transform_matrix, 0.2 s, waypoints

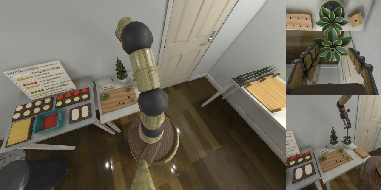R 455 -472 354, -22 -33 -92, 83 -55 0, 73. Base. Camera 13 130 959, 27 -43 -86, -84 -54 0
matrix: 0.508 0.834 -0.216 0.455 0.768 -0.552 -0.326 -0.472 -0.391 0.000 -0.920 0.354; gripper: 0.073
base: 0.000 0.000 0.000

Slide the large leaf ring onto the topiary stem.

matrix: 0.507 0.835 -0.215 0.455 0.768 -0.551 -0.327 -0.471 -0.391 0.001 -0.920 0.340; gripper: 0.072
